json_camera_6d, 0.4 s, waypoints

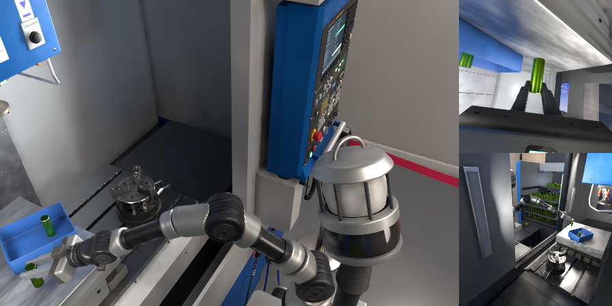R -587 342 1165, -91 31 28, -2 64 -77, 29. Camera 1121, -1 -77 -64
{"arm": {"position": [-0.587, 0.342, 1.165], "rotation": [0.414, 0.707, 0.574, -0.017, 0.636, -0.771], "gripper": 0.029}}

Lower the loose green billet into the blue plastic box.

{"arm": {"position": [-0.624, 0.253, 1.208], "rotation": [0.409, 0.737, 0.538, -0.133, 0.631, -0.764], "gripper": 0.019}}
